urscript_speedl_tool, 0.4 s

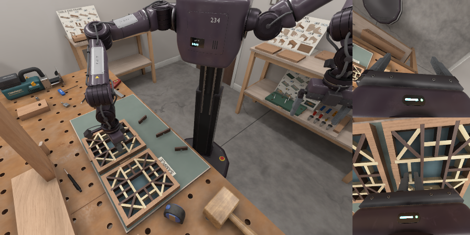R -271 648 505, 0 100 0, -63 0 78, 14. L 443 411 441, 0 100 0, 92 0 -38, 110. Base. Camera 702, -1 68 73, 100 2 0

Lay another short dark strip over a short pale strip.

speedl(in_tool([-0.136, 0.081, -0.023, 0.00, 0.01, -0.21]), a=5) # right
rq_move(208) # right
speedl(in_tool([0.000, 0.000, 0.000, 0.00, 0.00, 0.00]), a=5) # left
rq_move(0) # left
set_base([0.000, 0.000, 0.000])
